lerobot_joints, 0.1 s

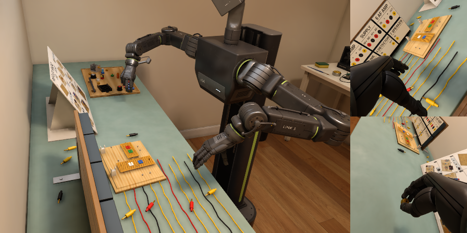R joints 106 101 -114 129 97 -52 -24, 367 -319 85, 0 0 -100, 67 75 0, 7, tips 13 29 104, 20 48 105, 5 51 105, -8 36 47, -18 35 43. L joints 129 108 -124 131 83 -63 1, 378 361 117, 0 0 -100, -91 42 0, 81, tips 13 10 103, 18 -89 104, 3 -90 105, -11 -90 102, -24 -88 86. Torso joints 645. Base. Camera 883 915 679, -47 -74 -48, -86 50 8
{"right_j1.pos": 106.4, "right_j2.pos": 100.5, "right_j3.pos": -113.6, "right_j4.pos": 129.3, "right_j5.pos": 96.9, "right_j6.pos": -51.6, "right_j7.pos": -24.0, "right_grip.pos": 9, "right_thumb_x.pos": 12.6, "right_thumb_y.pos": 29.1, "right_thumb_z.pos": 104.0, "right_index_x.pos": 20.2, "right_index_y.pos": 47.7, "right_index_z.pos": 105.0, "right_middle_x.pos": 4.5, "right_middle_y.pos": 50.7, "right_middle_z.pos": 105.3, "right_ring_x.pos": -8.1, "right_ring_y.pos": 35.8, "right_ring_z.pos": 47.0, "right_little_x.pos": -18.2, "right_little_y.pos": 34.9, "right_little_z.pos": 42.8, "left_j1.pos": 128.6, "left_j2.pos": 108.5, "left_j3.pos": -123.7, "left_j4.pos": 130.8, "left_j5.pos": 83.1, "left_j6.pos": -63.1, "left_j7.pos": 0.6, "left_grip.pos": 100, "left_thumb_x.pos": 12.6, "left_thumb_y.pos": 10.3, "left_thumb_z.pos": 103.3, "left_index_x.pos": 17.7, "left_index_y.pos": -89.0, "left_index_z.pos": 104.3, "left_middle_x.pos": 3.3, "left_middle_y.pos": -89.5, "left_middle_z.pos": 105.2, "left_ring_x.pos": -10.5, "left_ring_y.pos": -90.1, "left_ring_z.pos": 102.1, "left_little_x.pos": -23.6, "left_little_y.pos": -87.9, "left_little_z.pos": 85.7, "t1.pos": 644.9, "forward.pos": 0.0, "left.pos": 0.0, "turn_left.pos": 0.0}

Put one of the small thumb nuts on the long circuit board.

{"right_j1.pos": 104.3, "right_j2.pos": 82.2, "right_j3.pos": -114.1, "right_j4.pos": 128.6, "right_j5.pos": 99.8, "right_j6.pos": -46.5, "right_j7.pos": -24.7, "right_grip.pos": 0, "right_thumb_x.pos": 13.8, "right_thumb_y.pos": 41.9, "right_thumb_z.pos": 99.9, "right_index_x.pos": 18.9, "right_index_y.pos": 42.0, "right_index_z.pos": 103.0, "right_middle_x.pos": 4.5, "right_middle_y.pos": 42.9, "right_middle_z.pos": 102.1, "right_ring_x.pos": -8.1, "right_ring_y.pos": 36.0, "right_ring_z.pos": 46.8, "right_little_x.pos": -17.7, "right_little_y.pos": 34.1, "right_little_z.pos": 43.4, "left_j1.pos": 128.6, "left_j2.pos": 108.5, "left_j3.pos": -123.7, "left_j4.pos": 130.8, "left_j5.pos": 83.1, "left_j6.pos": -63.0, "left_j7.pos": 0.5, "left_grip.pos": 100, "left_thumb_x.pos": 12.6, "left_thumb_y.pos": 10.3, "left_thumb_z.pos": 103.3, "left_index_x.pos": 17.7, "left_index_y.pos": -89.0, "left_index_z.pos": 104.3, "left_middle_x.pos": 3.3, "left_middle_y.pos": -89.5, "left_middle_z.pos": 105.2, "left_ring_x.pos": -10.5, "left_ring_y.pos": -90.1, "left_ring_z.pos": 102.1, "left_little_x.pos": -23.6, "left_little_y.pos": -87.9, "left_little_z.pos": 85.7, "t1.pos": 644.9, "forward.pos": 0.0, "left.pos": 0.2, "turn_left.pos": 0.0}
